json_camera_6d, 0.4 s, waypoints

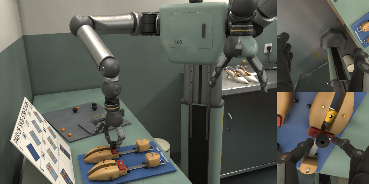R -102 206 1105, 0 95 33, -69 -23 68, 36, tips 0 -28 144, 23 101 131, 0 26 147, -23 99 133. L 298 -22 808, 4 96 29, -89 -10 45, 126, tips 0 76 145, 23 -74 147, 0 -74 147, -23 -74 147. Base. Camera 1429, -4 -96 -29
{"right": {"position": [-0.102, 0.206, 1.105], "rotation": [-0.722, 0.227, -0.654, -0.692, -0.232, 0.684], "gripper": 0.036, "thumb": [0.000, -0.028, 0.144], "index": [0.023, 0.101, 0.131], "middle": [0.000, 0.026, 0.147], "ring": [-0.023, 0.099, 0.133]}, "left": {"position": [0.298, -0.022, 0.808], "rotation": [-0.454, 0.275, -0.848, -0.890, -0.095, 0.445], "gripper": 0.126, "thumb": [0.000, 0.076, 0.145], "index": [0.023, -0.074, 0.147], "middle": [0.000, -0.074, 0.147], "ring": [-0.023, -0.074, 0.147]}, "base": [0.000, 0.000, 0.000]}

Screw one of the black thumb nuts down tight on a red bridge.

{"right": {"position": [-0.103, 0.206, 1.105], "rotation": [0.143, 0.273, -0.951, -0.990, 0.025, -0.142], "gripper": 0.030, "thumb": [0.000, -0.024, 0.144], "index": [0.023, 0.103, 0.129], "middle": [0.000, 0.021, 0.147], "ring": [-0.023, 0.102, 0.129]}, "left": {"position": [0.297, -0.022, 0.808], "rotation": [-0.453, 0.274, -0.848, -0.890, -0.095, 0.445], "gripper": 0.126, "thumb": [0.000, 0.076, 0.145], "index": [0.023, -0.074, 0.147], "middle": [0.000, -0.074, 0.147], "ring": [-0.023, -0.074, 0.147]}, "base": [0.000, 0.000, 0.000]}
